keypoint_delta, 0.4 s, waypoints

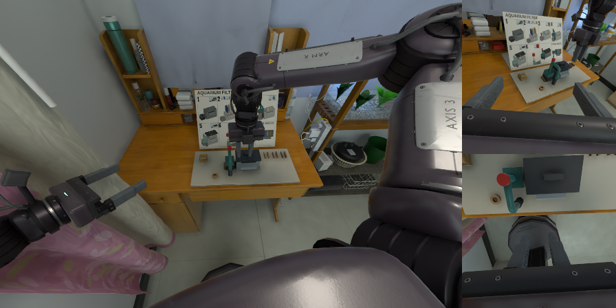R 49 419 380, 2 100 -9, 100 -1 10, 30. L -265 330 218, 52 30 80, 85 -14 -51, 110. Base. Camera 620, 0 74 67, 100 0 0

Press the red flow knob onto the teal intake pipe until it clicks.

R537490443501501498501500498 L500500500500500500500500500 B500500500
